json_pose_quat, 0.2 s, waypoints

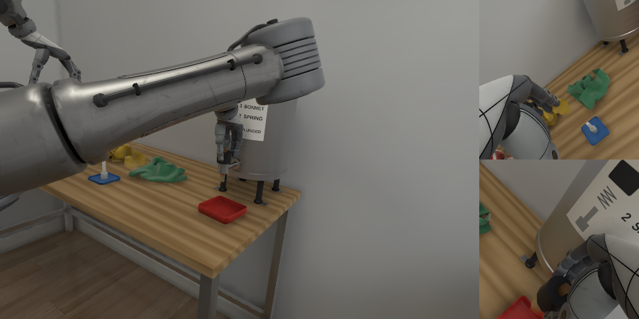R 711 -80 981, -1 1 -100, 96 30 -1, 44, tips 14 21 134, 25 81 136, 6 81 136, -11 74 132. L 436 355 1133, 0 0 -100, -100 0 0, 104, tips 9 10 133, 25 -112 135, 6 -113 135, -11 -113 131. Camera 39 -595 1226, 79 54 -29, 58 -81 10
{"right": {"position": [0.711, -0.080, 0.981], "rotation": [0.006, -0.593, -0.805, 0.000], "gripper": 0.044, "thumb": [0.014, 0.021, 0.134], "index": [0.025, 0.081, 0.136], "middle": [0.006, 0.081, 0.136], "ring": [-0.011, 0.074, 0.132]}, "left": {"position": [0.436, 0.355, 1.133], "rotation": [0.001, 0.707, -0.707, -0.001], "gripper": 0.104, "thumb": [0.009, 0.010, 0.133], "index": [0.025, -0.112, 0.135], "middle": [0.006, -0.113, 0.135], "ring": [-0.011, -0.113, 0.131]}}

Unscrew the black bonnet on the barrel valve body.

{"right": {"position": [0.711, -0.079, 0.982], "rotation": [0.003, -0.750, -0.661, 0.002], "gripper": 0.055, "thumb": [0.013, 0.016, 0.134], "index": [0.025, 0.087, 0.135], "middle": [0.006, 0.086, 0.135], "ring": [-0.011, 0.085, 0.132]}, "left": {"position": [0.435, 0.356, 1.133], "rotation": [0.001, 0.707, -0.707, 0.000]}}
